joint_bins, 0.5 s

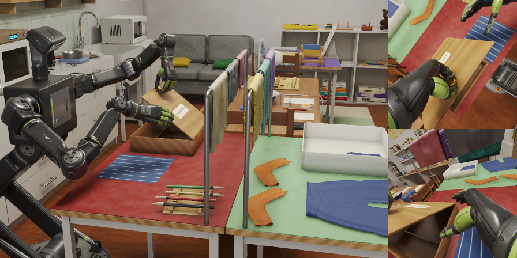R joints 60 22 -52 114 -140 62 -87, 494 90 975, 3 84 -54, 100 1 7, 96, tips 15 -9 124, 21 102 125, 4 103 125, -12 103 122, -28 101 104. L joints 99 56 -63 82 104 -115 13, 426 322 1038, -53 0 -85, -77 42 48, 12, tips 15 -34 124, 21 -62 126, 4 -61 125, -12 -56 122, -27 -57 109. Torso joints 291. Base. Camera 1073 -1753 1527, -22 93 -30, 97 22 -1

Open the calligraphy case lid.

113 118 128 128 108 109 138 255 128 128 128 128 128 128 128 128 128 128 128 128 128 128 128 128 128 128 128 128 128 128 0 129 124 127 128 130 127 128 129 128 128 128 128 128 128 128 128 128 128 128
